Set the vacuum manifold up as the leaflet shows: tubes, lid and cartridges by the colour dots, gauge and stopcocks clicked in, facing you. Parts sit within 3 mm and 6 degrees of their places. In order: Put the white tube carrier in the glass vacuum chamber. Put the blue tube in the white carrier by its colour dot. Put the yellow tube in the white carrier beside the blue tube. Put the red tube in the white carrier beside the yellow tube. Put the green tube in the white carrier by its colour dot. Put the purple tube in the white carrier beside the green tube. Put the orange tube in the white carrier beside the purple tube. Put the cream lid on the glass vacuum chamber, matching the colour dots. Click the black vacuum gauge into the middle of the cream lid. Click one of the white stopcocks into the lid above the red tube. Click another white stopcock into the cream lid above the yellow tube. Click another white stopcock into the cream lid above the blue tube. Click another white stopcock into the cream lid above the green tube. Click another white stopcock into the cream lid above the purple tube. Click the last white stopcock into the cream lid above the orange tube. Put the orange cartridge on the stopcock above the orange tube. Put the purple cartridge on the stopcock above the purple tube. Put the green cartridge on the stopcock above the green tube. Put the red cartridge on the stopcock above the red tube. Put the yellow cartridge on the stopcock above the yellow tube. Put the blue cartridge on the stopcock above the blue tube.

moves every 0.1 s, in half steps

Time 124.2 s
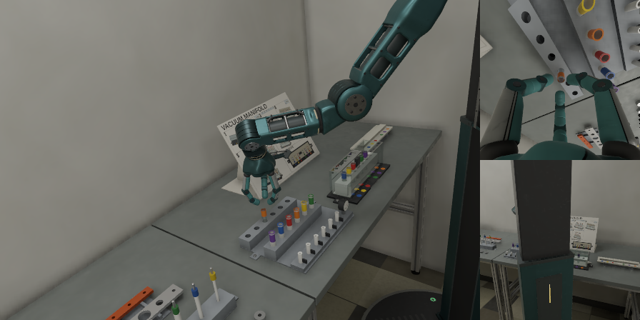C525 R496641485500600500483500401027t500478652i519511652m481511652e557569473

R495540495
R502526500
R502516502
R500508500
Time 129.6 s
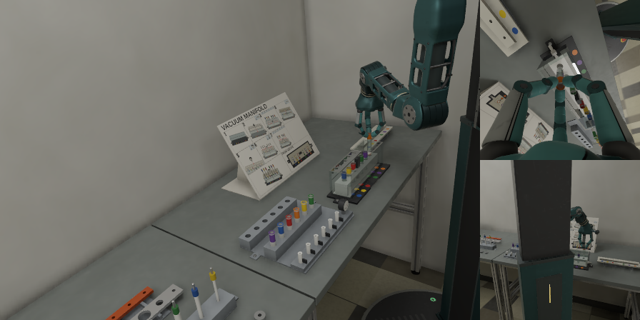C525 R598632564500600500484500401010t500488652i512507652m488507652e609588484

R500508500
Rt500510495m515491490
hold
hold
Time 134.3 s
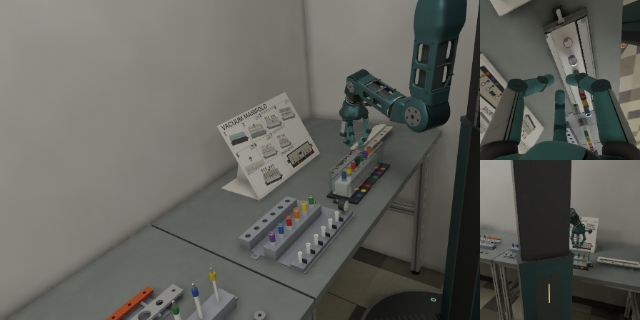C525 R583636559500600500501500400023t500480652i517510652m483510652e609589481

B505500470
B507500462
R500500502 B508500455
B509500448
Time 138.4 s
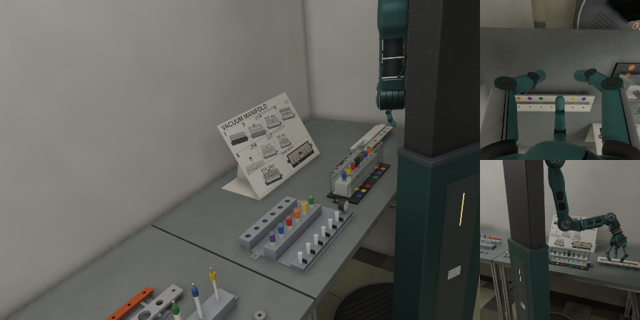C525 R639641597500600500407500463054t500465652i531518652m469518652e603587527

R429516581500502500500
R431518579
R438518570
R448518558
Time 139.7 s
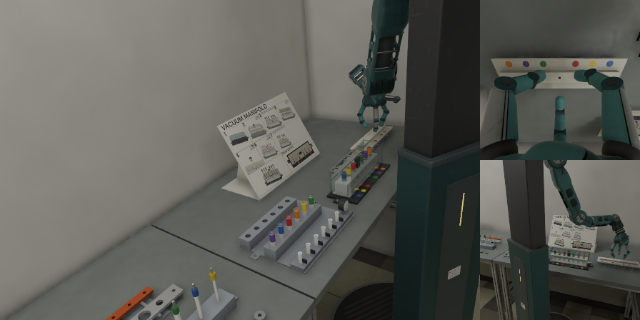C525 R620648620500600500406500465054t500465652i531518652m469518652e601581548

R500508500
R500520500
R500534502
R500542502500498500500
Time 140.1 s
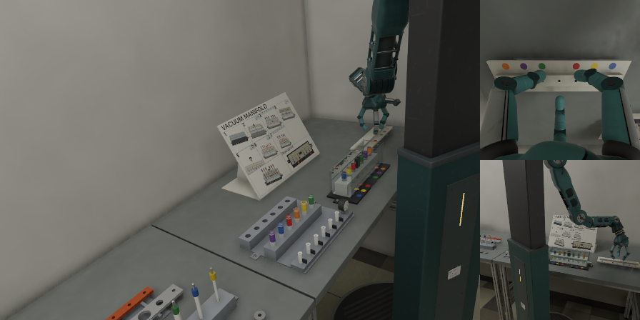C525 R620652620500600500406500465054t500465652i531518652m469518652e601581549

R502534502
R502522500
R500512500
R500508500
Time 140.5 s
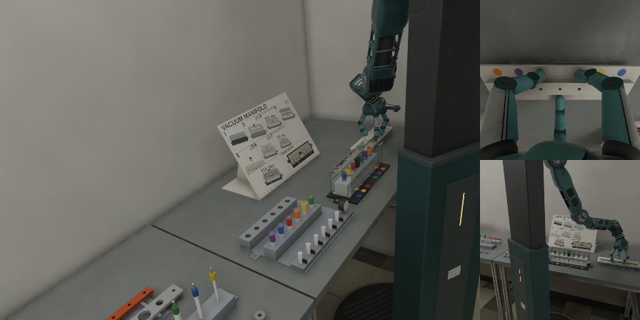C525 R620658620500600500407500464054t500465652i531518652m469518652e601580550

hold
hold
hold
Rt500505500i496497500m504498500
Rt500511500i491495500m509495500
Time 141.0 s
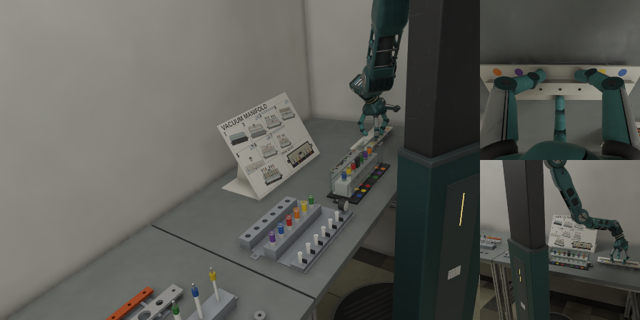C525 R620658620500600500407500464053t500465652i531518652m470517652e601580551

Rt500511500i490494500m510494500
Rt500502499i497498499m503498499
Rt500506498i492496497m508496497
Rt500509496i489493495m512493495
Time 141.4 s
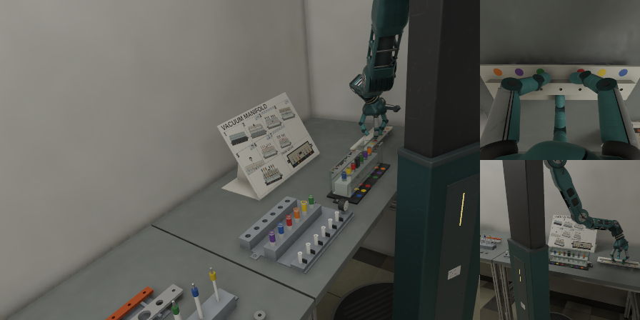C525 R620658620500600500407500464037t500474652i523513651m476514652e601580551

Rt500511496i488493495m513492494
Rt500509497m513493495
hold
hold
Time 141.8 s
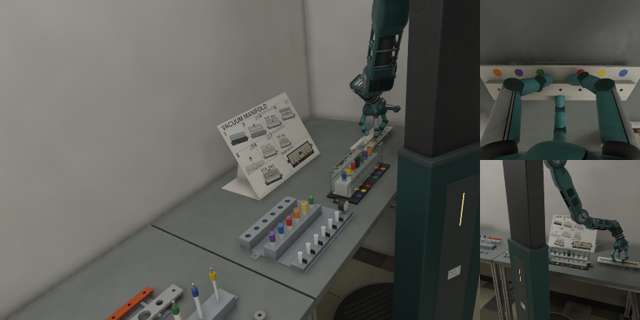C525 R621658620500600500407500464031t500477651i519511650m477513651e601580551

R498490498
R498476498
R496450503
R493432505
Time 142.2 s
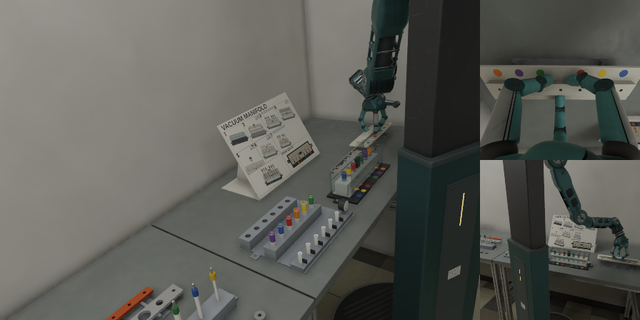C525 R620653620500600500407500464030t500479651i518510650m476514652e601581549

R472426512
R449432522
R431440528
R424448532
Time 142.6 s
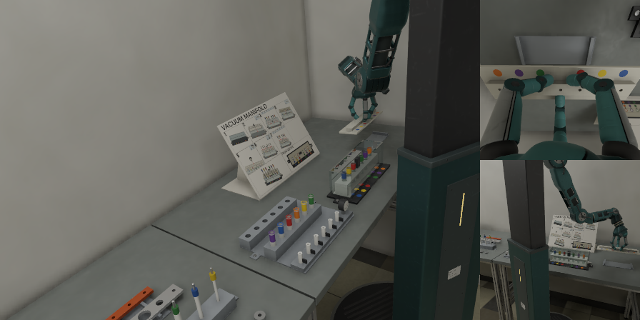C525 R609638625500600500407500464030t500479651i518510650m476514652e597579551

R426456529
R433464526498500500500
R452476517
R469486511
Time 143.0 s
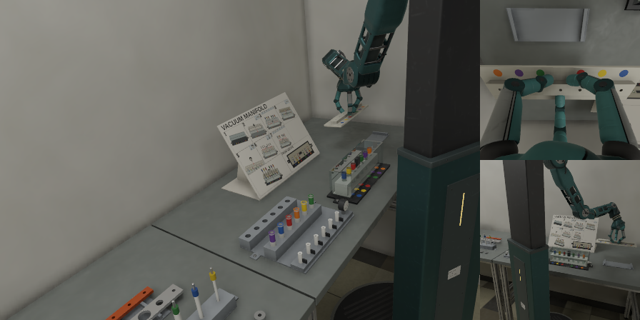C525 R596631630500600499407500464030t500479651i518510650m476514652e591575558

R486494504
hold
R500498500
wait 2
B495500495
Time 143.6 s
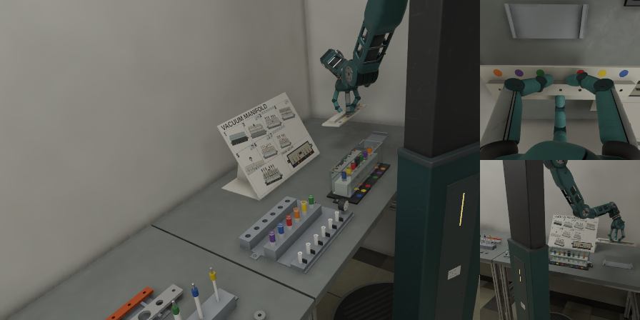C525 R595631630500600499407500464030t500479651i518510650m476514652e590574559

B486500487
B475501477
R507494493 B465501467
B456502460
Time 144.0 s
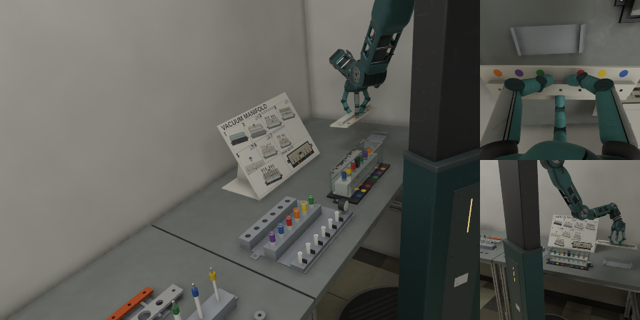C525 R606632623500600499405500469030t500479651i518510650m476514652e598574551

B448502453
R501494496 B442503447
B436503443
B432504440
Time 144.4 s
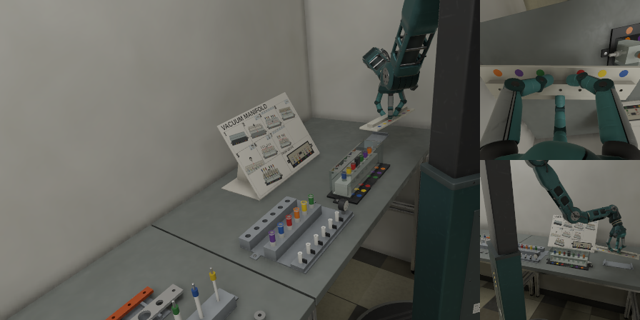C525 R634631598500600499401500484029t500479651i518510650m476514652e614574529

R499496496 B431504439
R501496496 B431504438
B432504440
B435504442
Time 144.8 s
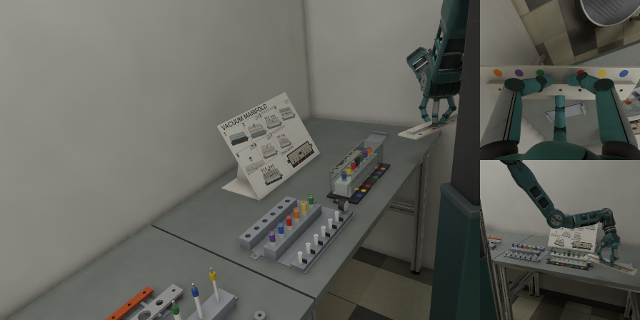C525 R661631562500600500400500503029t500479651i518510650m476514652e629574499

B440503447
B446503454
R497500505 B453502459
B462502467
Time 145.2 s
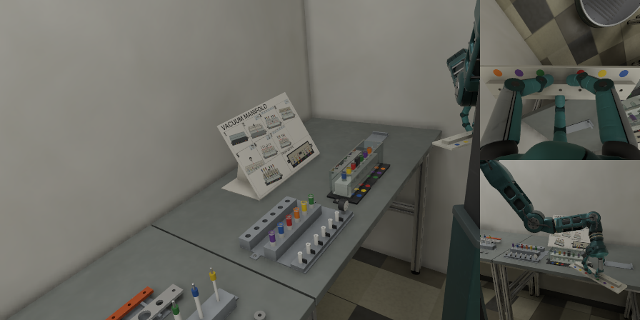C525 R677631534500600500401500516029t500479651i518510650m476514652e637574473

B471501476
R499500506 B481501485
R497500507
B499501504
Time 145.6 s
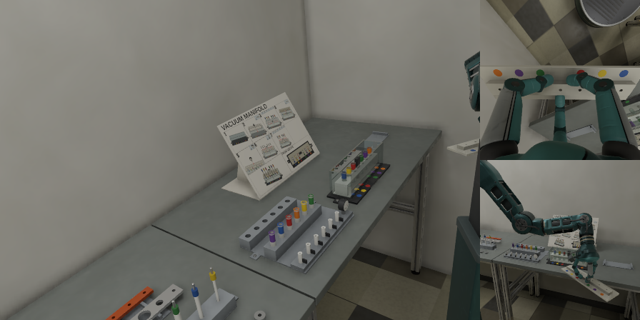C525 R682631519500600500402500522029t500479651i518510650m476514652e638574463

B501501516
B500501529
R498496498 B500501541
B500501552
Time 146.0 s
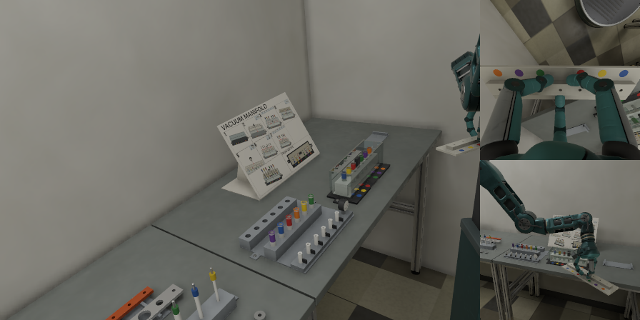C525 R673631525500600499401500515029t500479651i518510650m476514652e634574465

R496496499 B500501562
B500501569
B500501574
B500501577
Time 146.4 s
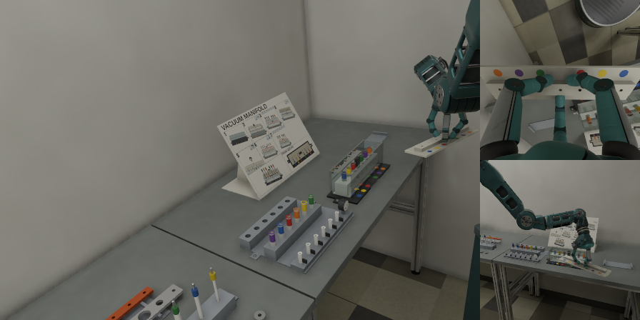C525 R647631534500600499400500495029t500479651i518510650m476514652e620574468

B499501578
B499501577
B499501573
B500501568
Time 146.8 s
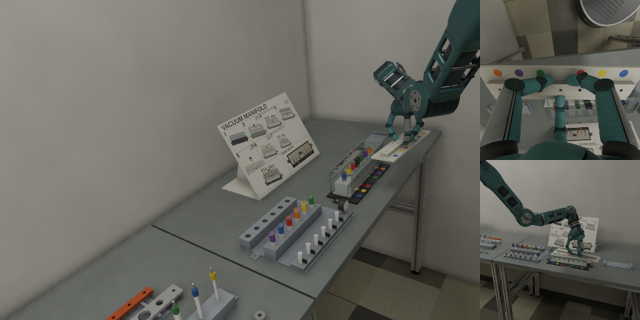C525 R616631537500600499404500472029t500479651i518510650m476514652e605574467

R500498500 B500501559
B500501549
R502498500 B499501539
B499501527
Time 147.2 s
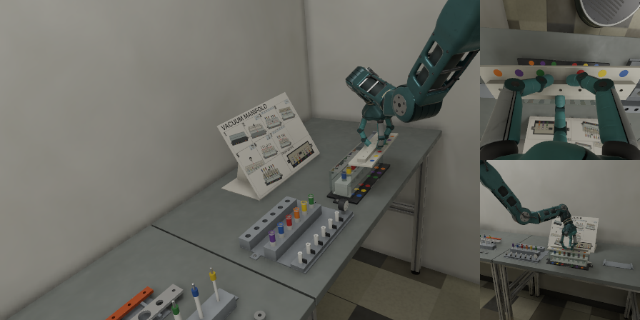C525 R595631536500600499409500458029t500479651i518510650m476514652e595574465

B499501514
R504498499
hold
hold
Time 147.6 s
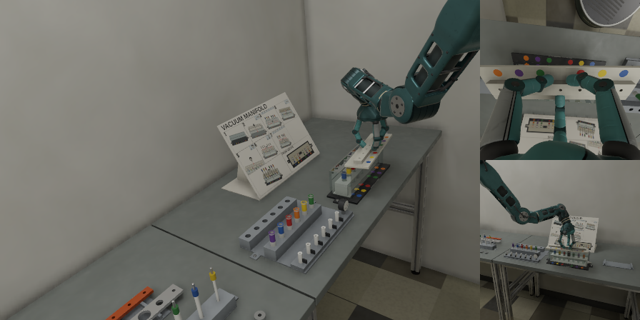C525 R592631535500600499410500456029t500479651i518510650m476514652e594574464

hold
hold
B500500500
R494492503500502500500
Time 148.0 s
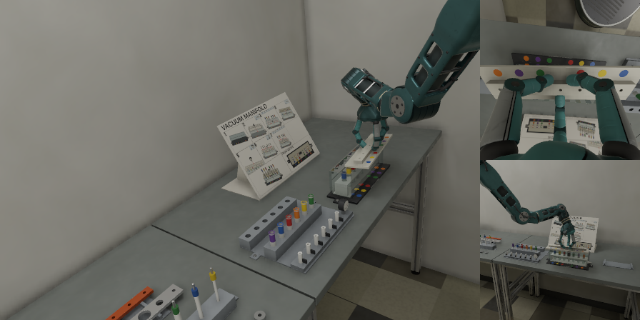C525 R592631535500600499410500456029t500479651i518510650m476514652e594574464

R485484510500506500500
R471476523502510500500
R462478528500512500500
R463500526500510500500
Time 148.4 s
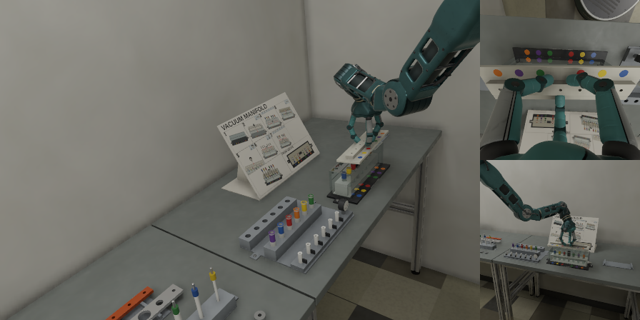C525 R587628539500600500408500461029t500479651i518510650m476514652e590570470

R472524518
R487530508i493496497
R496520503
R502512500
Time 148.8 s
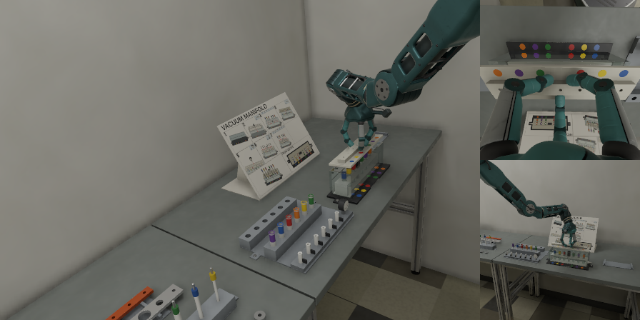C525 R583633542500600499407500463029t500479651i518510650m476514652e588566474

R500504500
R500500500
hold
hold
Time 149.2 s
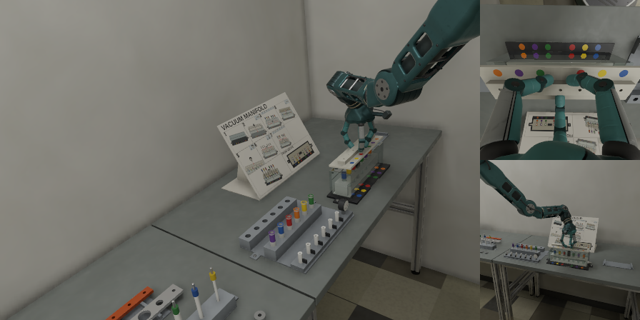C525 R583634542500600500407500463029t500479651i518510650m476514652e588566474

hold
hold
R500500500500502502500
R500504500
R500508502
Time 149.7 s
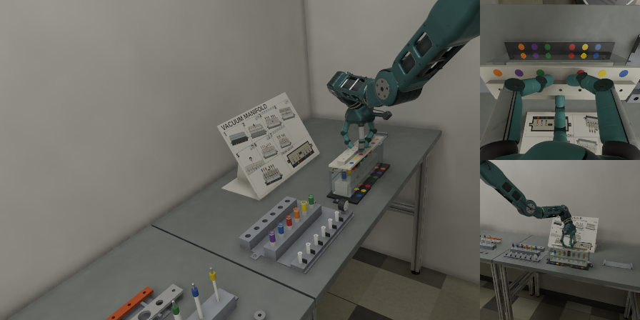C525 R583634542500600500407499464029t500479651i518510650m476514652e588565474

R500508502
R500508500
R500508498
R500508498
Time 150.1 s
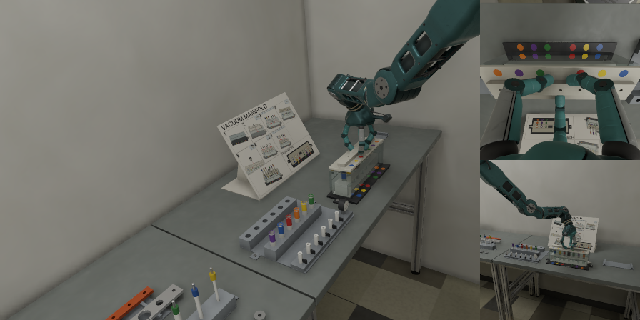C525 R583637542500600500407499464029t500479651i518510650m476514652e588565475

R500508500
R500506500502502500500
hold
hold
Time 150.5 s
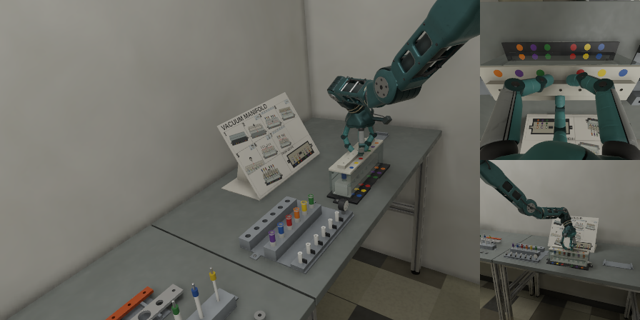C525 R583638542499600501406500465029t500479651i518510650m476514652e587565475

hold
Rt500503499i496498499m507496498
Rt500499500i499500500m500500501
Ri501500500m499500500
Rt500498500i501501500m499501500
Rt500498500i502501500m498501500
Rt500497500i503502500m498501500
Rt500493501i507504501m495503500
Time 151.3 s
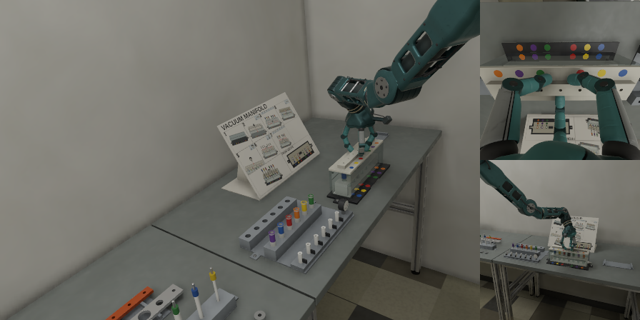C525 R583638542499600501406500465035t500476651i520512650m474515652e587565475

Rt500493501i509505501m494503500
Rt500494501i506504502m494504501
Rt500496501m495503501
Rt500496501
